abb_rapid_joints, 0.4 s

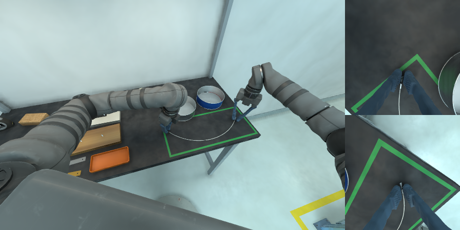R joints 71 32 -71 72 -141 121 14, 594 -218 19, -16 6 -99, -31 -95 0, 5. L joints 62 33 -74 118 119 -140 23, 433 135 19, 6 16 -99, 94 -34 0, 5. Camera 94 18 562, 62 15 -77, 24 -97 0
T_ROB_R: MoveAbsJ [70.9,32.0,-71.4,72.4,-141.3,121.4,14.5], vmax, fine, tool0;
T_ROB_R: g_MoveTo 4.9;
T_ROB_L: MoveAbsJ [62.5,32.7,-74.0,117.6,118.7,-140.2,22.9], vmax, fine, tool0;
T_ROB_L: g_MoveTo 5.4;

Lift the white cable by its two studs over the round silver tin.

T_ROB_R: MoveAbsJ [69.9,31.6,-71.3,71.6,-141.4,120.2,14.6], vmax, fine, tool0;
T_ROB_R: g_MoveTo 7.4;
T_ROB_L: MoveAbsJ [60.2,32.4,-73.1,117.0,116.6,-140.5,21.9], vmax, fine, tool0;
T_ROB_L: g_MoveTo 7.7;
